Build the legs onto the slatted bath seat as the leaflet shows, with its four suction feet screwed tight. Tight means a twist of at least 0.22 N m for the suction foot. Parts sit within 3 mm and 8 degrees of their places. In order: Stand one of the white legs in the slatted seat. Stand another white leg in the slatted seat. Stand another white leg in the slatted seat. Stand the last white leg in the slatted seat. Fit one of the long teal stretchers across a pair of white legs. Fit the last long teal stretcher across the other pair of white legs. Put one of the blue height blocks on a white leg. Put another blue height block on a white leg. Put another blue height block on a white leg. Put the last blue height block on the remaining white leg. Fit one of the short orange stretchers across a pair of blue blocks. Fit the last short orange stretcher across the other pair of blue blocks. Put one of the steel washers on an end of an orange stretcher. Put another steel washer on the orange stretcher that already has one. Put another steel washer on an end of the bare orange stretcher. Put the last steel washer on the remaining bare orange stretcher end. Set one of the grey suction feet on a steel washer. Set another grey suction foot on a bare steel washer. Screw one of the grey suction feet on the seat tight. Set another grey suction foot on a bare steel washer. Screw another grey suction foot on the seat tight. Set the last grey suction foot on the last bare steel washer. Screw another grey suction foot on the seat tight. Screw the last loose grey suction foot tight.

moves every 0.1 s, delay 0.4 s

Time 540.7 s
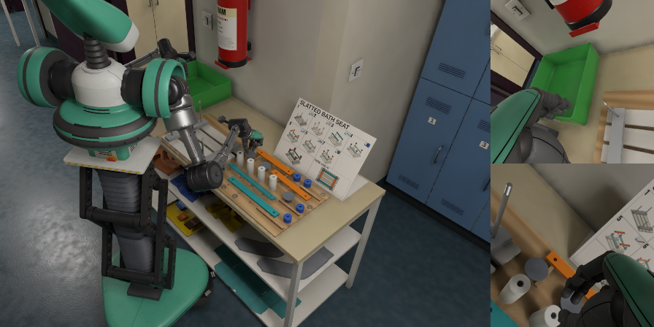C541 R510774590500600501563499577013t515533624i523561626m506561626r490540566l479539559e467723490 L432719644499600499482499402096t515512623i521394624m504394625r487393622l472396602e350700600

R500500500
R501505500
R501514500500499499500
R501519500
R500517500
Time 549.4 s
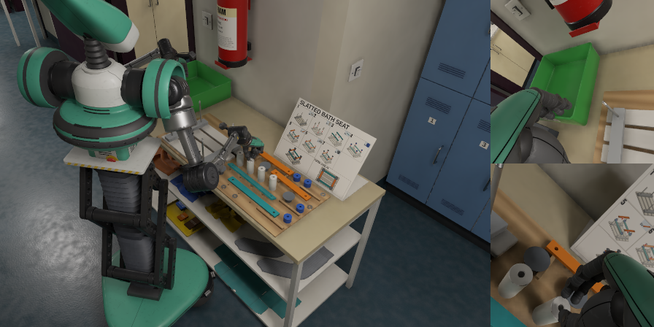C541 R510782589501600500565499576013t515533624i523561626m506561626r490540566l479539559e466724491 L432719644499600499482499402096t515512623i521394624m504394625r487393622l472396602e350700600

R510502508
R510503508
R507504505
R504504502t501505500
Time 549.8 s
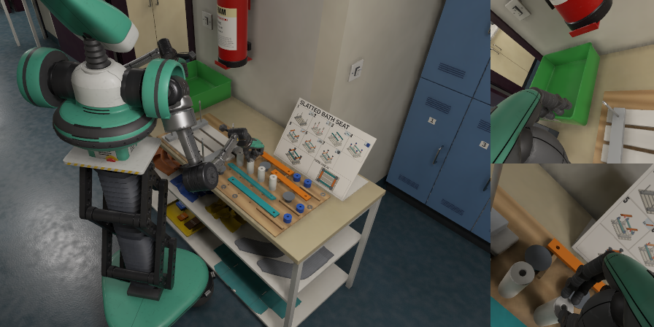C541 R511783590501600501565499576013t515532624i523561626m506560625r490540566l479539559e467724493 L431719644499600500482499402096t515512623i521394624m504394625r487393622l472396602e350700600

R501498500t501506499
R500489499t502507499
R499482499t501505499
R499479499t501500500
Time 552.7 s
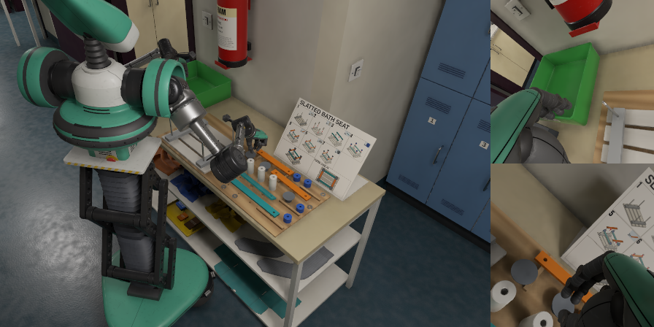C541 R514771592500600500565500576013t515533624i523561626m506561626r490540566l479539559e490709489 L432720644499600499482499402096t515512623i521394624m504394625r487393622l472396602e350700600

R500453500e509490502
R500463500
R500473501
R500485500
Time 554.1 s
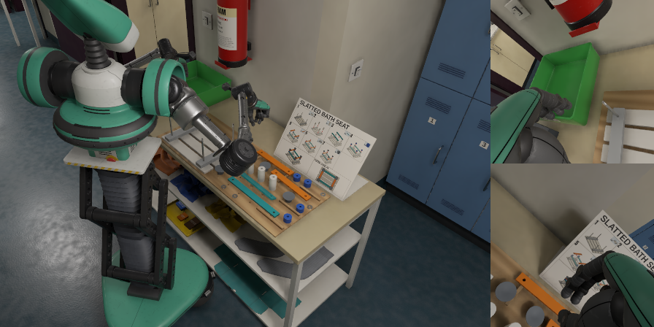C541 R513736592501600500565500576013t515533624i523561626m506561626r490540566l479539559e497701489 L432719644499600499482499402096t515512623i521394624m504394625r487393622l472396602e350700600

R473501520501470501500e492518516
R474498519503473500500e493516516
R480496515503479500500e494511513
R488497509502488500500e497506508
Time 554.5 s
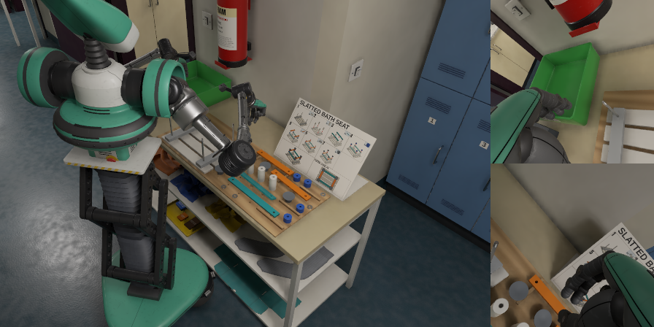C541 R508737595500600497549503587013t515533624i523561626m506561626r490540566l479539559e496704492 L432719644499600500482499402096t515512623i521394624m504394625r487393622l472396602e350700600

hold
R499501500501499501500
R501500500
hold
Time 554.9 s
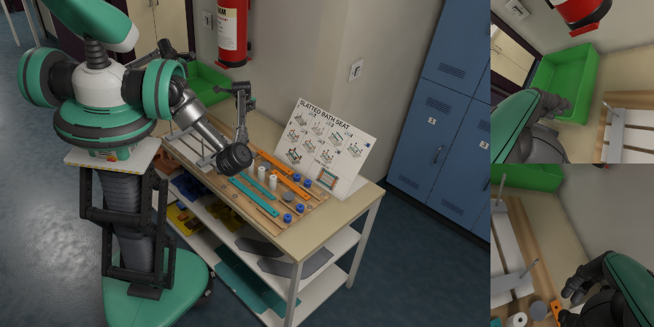C541 R498737604500600499511501599013t515533624i523561626m506561626r490540566l479539559e493711499 L432719644499600499482499402096t515512623i521394624m504394625r487393622l472396602e350700600

R502501498500501500500
R507507492500504500500
R513515484500507500500
R521524475500510499500
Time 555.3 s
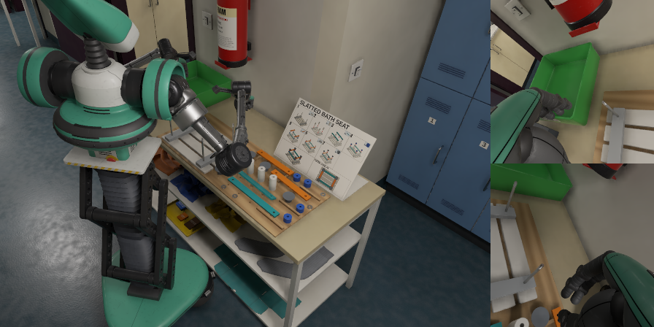C541 R497737604500600500509500600013t515533624i523561626m506561626r490540566l479539559e493711499 L432720644499600499482499402096t515512623i521394624m504394625r487393622l472396602e350700600

R527529468500513499500
R530532465500515500500
R530532465500515500500
R530532466499514499500
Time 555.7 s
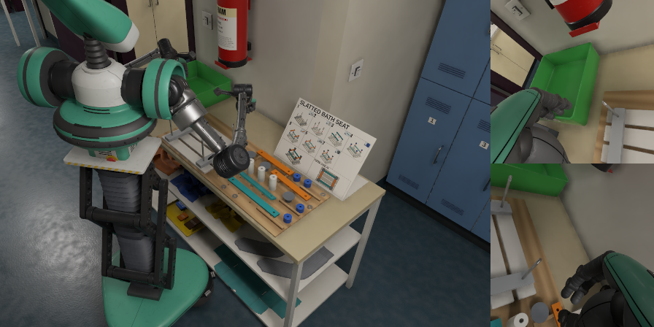C541 R500740601499600500514500599013t515533624i523561626m506561626r490540566l479539559e490712496 L432720644499600499482499402096t515512623i521394624m504394625r487393622l472396602e350700600

R531532466499514499500
R531533467500515499500
R530533466500515499500
R529532466500514500500
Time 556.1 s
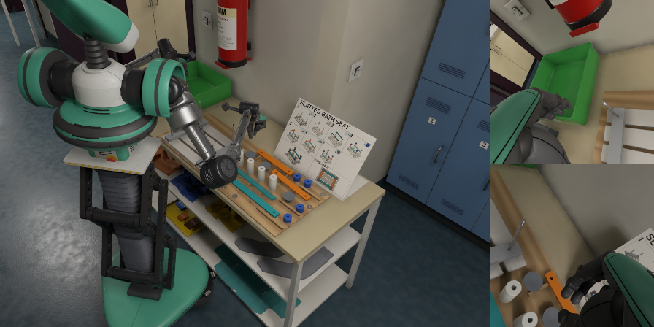C541 R513754586500600501536500593013t515533624i523561626m506561626r490540566l479539559e478714482 L432719644499600499482499402096t515512623i521394624m504394625r487393622l472396602e350700600

R527529468500513500500
R522524475500511499500
R515517483499508499500
R508508491
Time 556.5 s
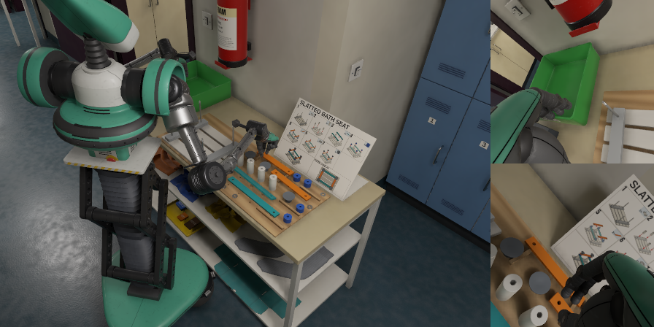C541 R524765574500600500552500586013t515533624i523561626m506561626r490540566l479539559e471714479 L432719644499600499482499402096t515512623i521394624m504394625r487393622l472396602e350700600

hold
hold
hold
R500509501501501500500
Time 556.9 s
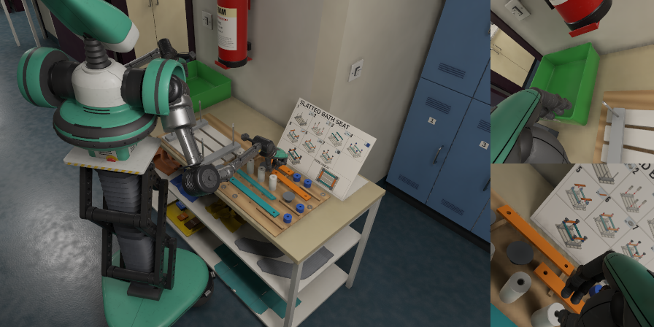C541 R533776563500600500564500577013t515533624i523561626m506561626r490540566l479539559e467716478 L432719644499600500482499402096t515512623i521394624m504394625r487393622l472396602e350700600

R500518501
R499520500
R499514500
R499507500
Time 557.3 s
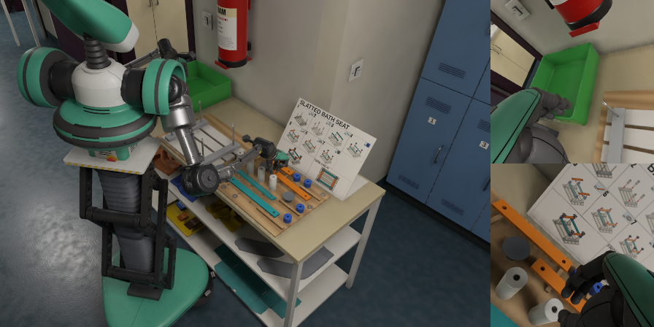C541 R534777563501600500565499576013t515533624i523561626m506561626r490540566l479539559e467716478 L432719644499600500482499402096t515512623i521394624m504394625r487393622l472396602e350700600

R500503500
R503503503m500501501
R507502506
R509502508
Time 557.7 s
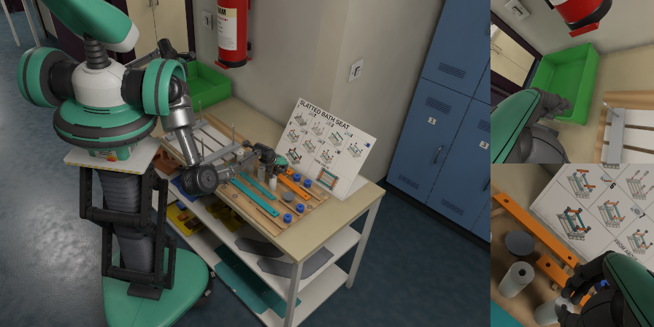C541 R534783563501600501566499575012t515533624i523561626m506560625r490540566l479539559e466717480 L432719644499600499482499402096t515512623i521394624m504394625r487393622l472396602e350700600

R510503508t500502500
R507504506t500504500
R503504502t501506500
R500498500t501508499
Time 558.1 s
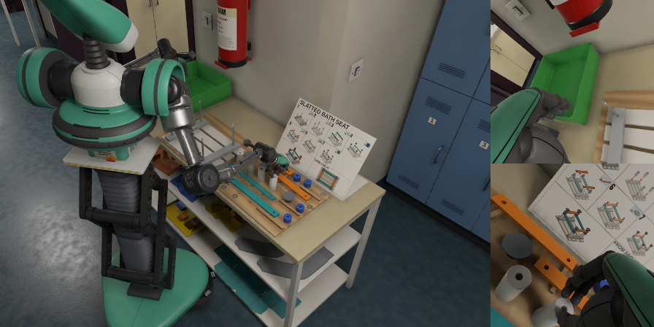C541 R536783564501600501566499575015t515531625i523561626m506560626r490540566l479539559e468718481 L431719644499600500482499402096t515512623i521394624m504394625r487393622l472396602e350700600

R500490499t502509498
R500482499t501507498
R499479499t500500499
R498486499t500497501
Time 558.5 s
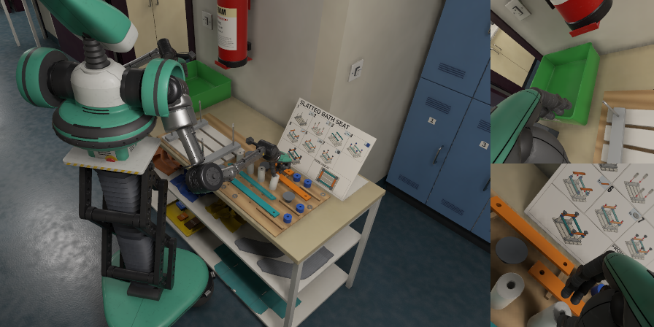C541 R538782566500600500566500575017t514528626i523561626m506561626r490540566l479539559e470718483 L431719644499600500482499402096t515512623i521394624m504394625r487393622l472396602e350700600

R499494500t500497501
hold
hold
R500500500
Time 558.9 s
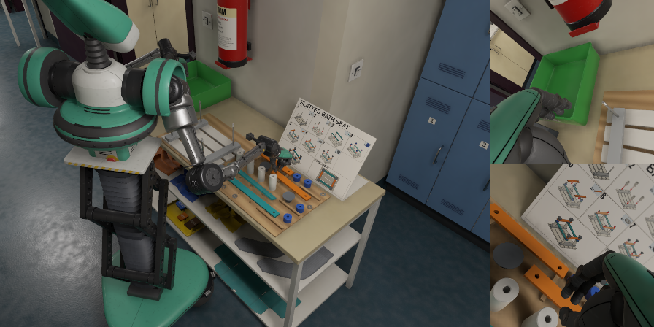C541 R538775566501600501566499575010t515536624i523561626m506561626r490540566l479539559e470717481 L432720644499600499482499402096t515512623i521394624m504394625r487393622l472396602e350700600

hold
hold
hold
hold
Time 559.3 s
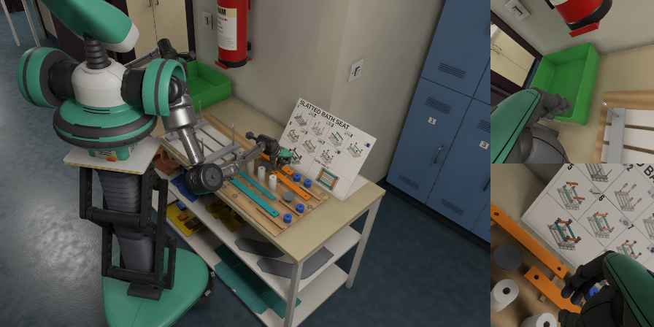C541 R538775566500600501566499575012t515533625i523561626m506561626r490540566l479539559e470717481 L432720644499600499482499402096t515512623i521394624m504394625r487393622l472396602e350700600

Re497503502
Re488511509
Re479519517
Re475522523
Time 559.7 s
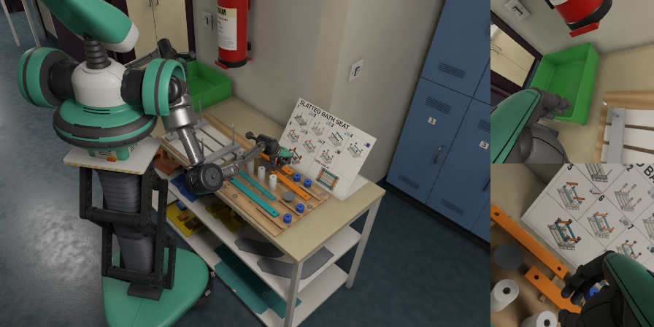C541 R537775566501600501566499575012t515533625i523561626m506561626r490540566l479539559e470717481 L432719644499600500482499402096t515512623i521394624m504394625r487393622l472396602e350700600

R499500501e475521526
Re481515522
hold
hold
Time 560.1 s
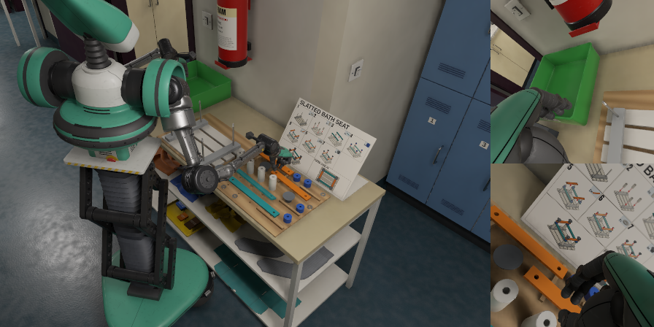C541 R538775566500600501566499575012t515533625i523561626m506561626r490540566l479539559e463723487 L432719644499600500482499402096t515512623i521394624m504394625r487393622l472396602e350700600

R500498500
R500491500e505497495
R500481500
R500467500
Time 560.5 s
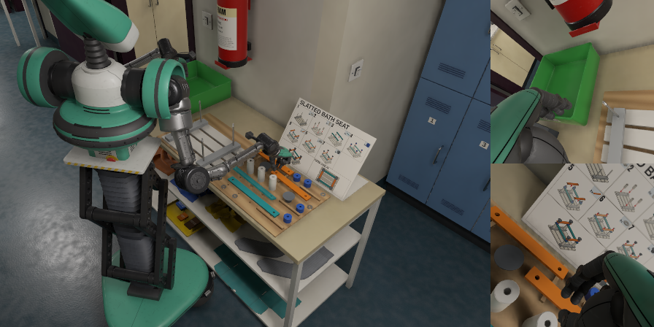C541 R538775566501600500566499575012t515533625i523561626m506561626r490540566l479539559e458727492 L432719644499600499482499402096t515512623i521394624m504394625r487393622l472396602e350700600

R500457500
R500452500
R501450500
R501450500
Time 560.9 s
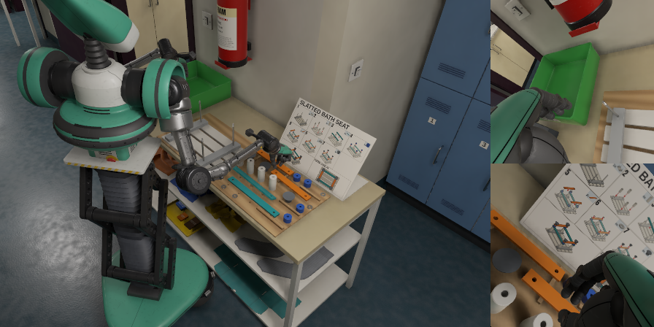C541 R538770566501600500566499575012t515533625i523561626m506561626r490540566l479539559e460726491 L432720644499600499482499402096t515512623i521394624m504394625r487393622l472396602e350700600

R500453500
R500462500
R500473501
R500485501
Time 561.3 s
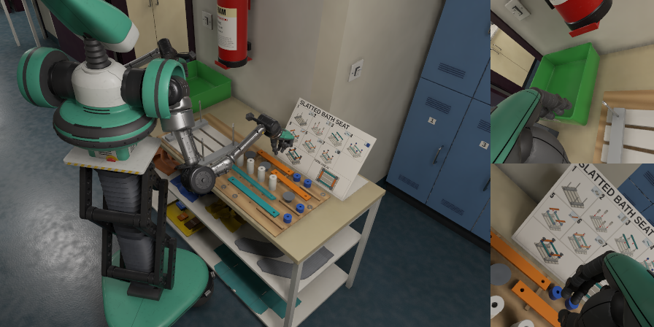C541 R538748566501600500566499575012t515533625i523561626m506561626r490540566l479539559e465723489 L432719644499600499482499402096t515512623i521394624m504394625r487393622l472396602e350700600

hold
hold
hold
hold
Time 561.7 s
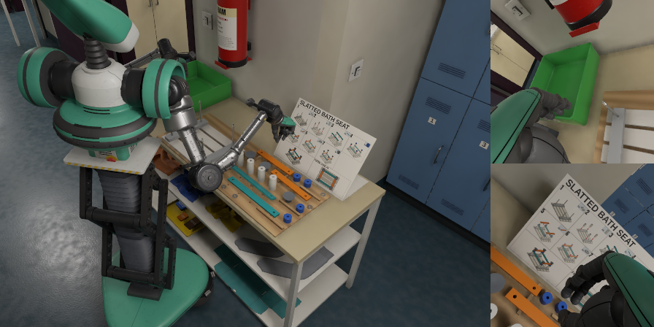C541 R537736566501600500566499575012t515533625i523561626m506561626r490540566l479539559e470722489 L432719644499600499482499402096t515512623i521394624m504394625r487393622l472396602e350700600

R500500500500499500500
R497499506500497500500
R489496522501493500500e509497503
R477494542502487499500e518494506
R464493557503481499500e525491509
R451495563502476499500e530489512
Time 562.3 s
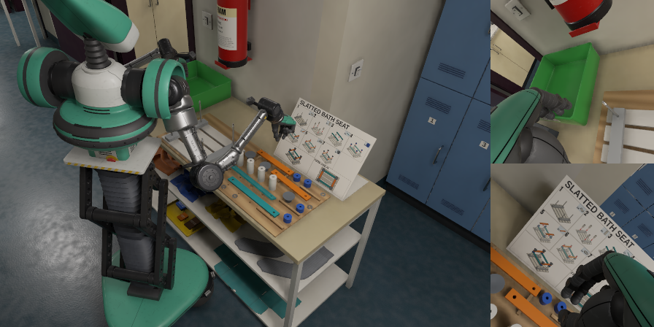C541 R537736566501600500565499576012t515533625i523561626m506561626r490540566l479539559e471722490 L432719644499600499482499402096t515512623i521394624m504394625r487393622l472396602e350700600

R441498560501474499500e531486514
R438503549500475500500e530484514
R442506535499478501500e525484512
R453507521498482502500e519487509
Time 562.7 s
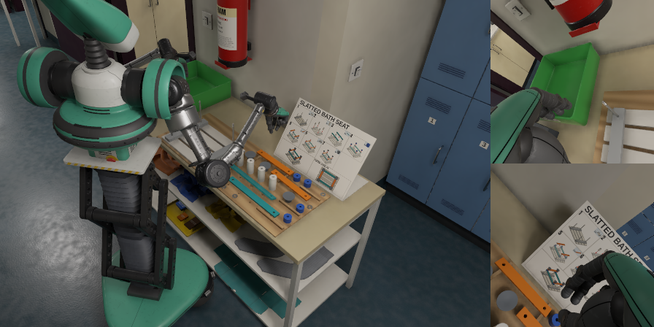C541 R529734581502600502552497585012t515533625i523561626m506561626r490540566l479539559e477719492 L432719644499600500482499402096t515512623i521394624m504394625r487393622l472396602e350700600

R469506511498489501500e512491506
R485504504499495501500e506496502
R495501501
hold
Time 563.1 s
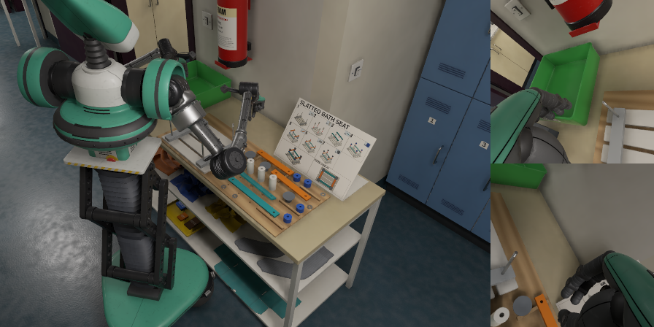C541 R503735602501600501517499599012t515533625i523561626m506561626r490540566l479539559e491712498 L432719644499600500482499402096t515512623i521394624m504394625r487393622l472396602e350700600

hold
R506506493501503500500
R513514485500506500500
R521523476500509500500
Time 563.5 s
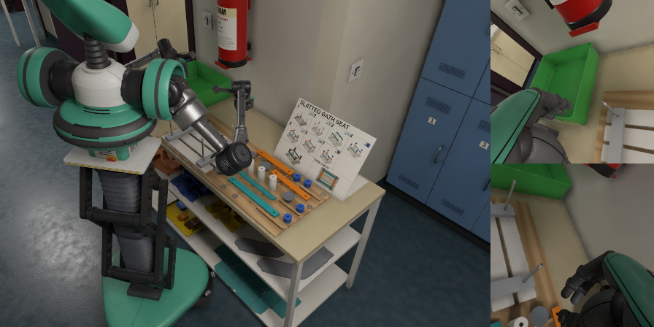C541 R498737604500600499510501600012t515533625i523561626m506561626r490540566l479539559e493711499 L432720644499600499482499402096t515512623i521394624m504394625r487393622l472396602e350700600

R526528470500512500500
R529531466500514500500
R530532466500515499500
R530532466500515499500
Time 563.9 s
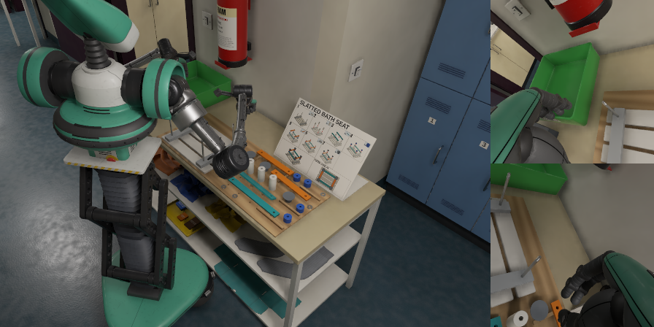C541 R501740600500600500515500599012t515533625i523561626m506561626r490540566l479539559e491712496 L432720644499600499482499402096t515512623i521394624m504394625r487393622l472396602e350700600

R530533466500515499500
R530532465500514500500
R530532465500514500500
R530532466500514499500
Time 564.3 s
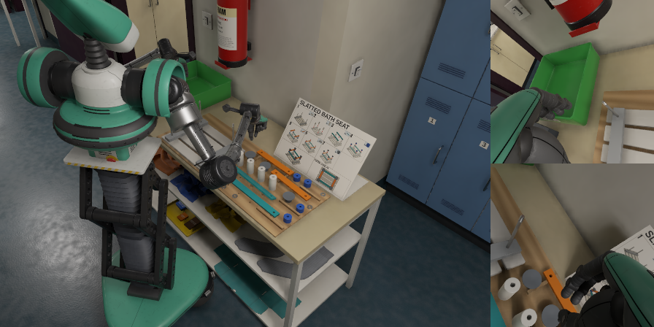C541 R514755585500600500537500593012t515533625i523561626m506561626r490540566l479539559e478714483 L432719644499600499482499402096t515512623i521394624m504394625r487393622l472396602e350700600

R528531468500514499500
R523525474500512499500
R517518481500509500500
R509509490
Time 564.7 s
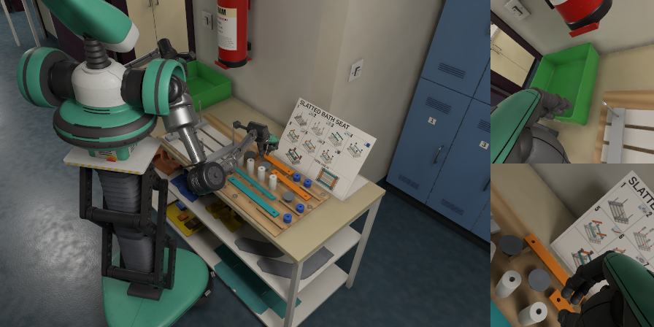C541 R525766573500600501553499585012t515533625i523561626m506561626r490540566l479539559e472714479 L432719644499600499482499402096t515512623i521394624m504394625r487393622l472396602e350700600

R503503496
hold
hold
R500509501499500499500
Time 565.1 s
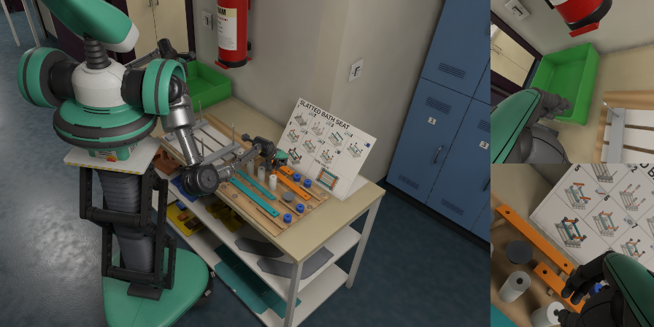C541 R534776563500600501565499576012t515533625i523561626m506561626r490540566l479539559e467716478 L432719644499600499482499402096t515512623i521394624m504394625r487393622l472396602e350700600

R500518501
R500520500
R500514500
R500507500
R500503500
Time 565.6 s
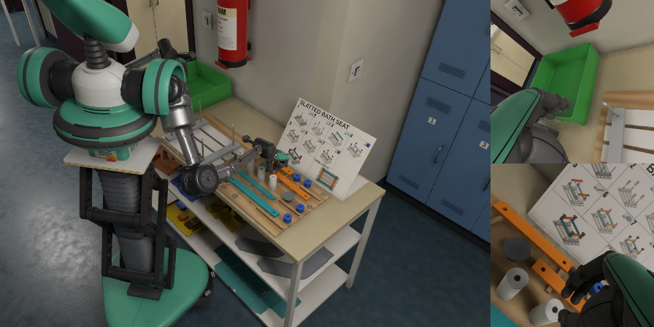C541 R534777562501600501565499576012t515533625i523561626m506561626r490540566l479539559e467716478 L432719644499600500482499402096t515512623i521394624m504394625r487393622l472396602e350700600

R503503503
R507503506
R509502508
R510503508t500502499
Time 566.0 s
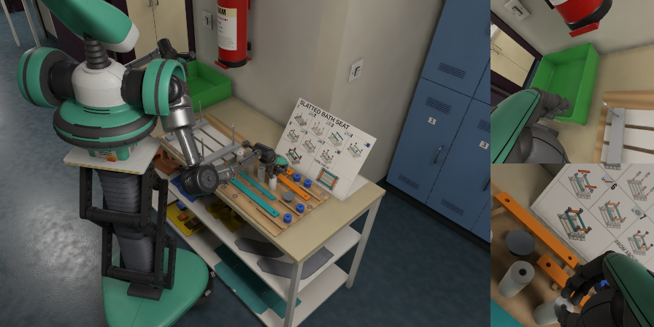C541 R534783563501600500565499576012t515533625i523561626m506560625r490540566l479539559e466717480 L432719644499600500482499402096t515512623i521394624m504394625r487393622l472396602e350700600

Rt500503499
R503504503t501505499
R500498500t502507499
R499489500t502508499
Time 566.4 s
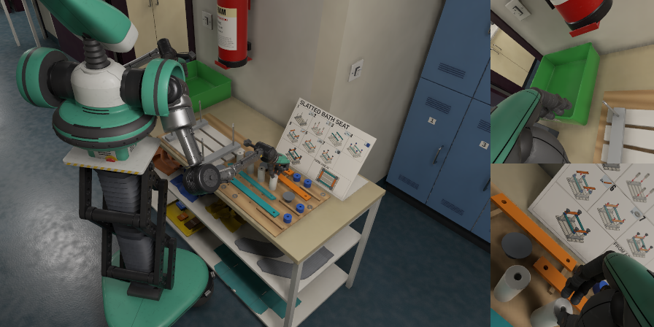C541 R536782564501600500565499576015t515530625i523561626m506561626r490540566l479539559e469718482 L431719644499600500482500402096t515512623i521394624m504394625r487393622l472396602e350700600

R499482499500501500500t502506499
R499479499t501500500
R499486499t500498501
R499494500
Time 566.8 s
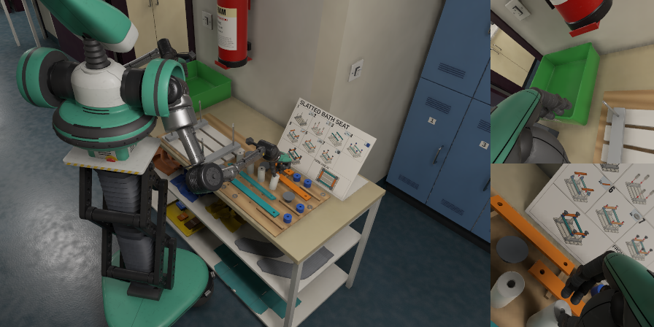C541 R538782566501600500565500576014t514531625i523561626m506561626r490540566l479539559e470718483 L431719644499600500482499402096t515512623i521394624m504394625r487393622l472396602e350700600

R500499500
Rt500499500
hold
hold
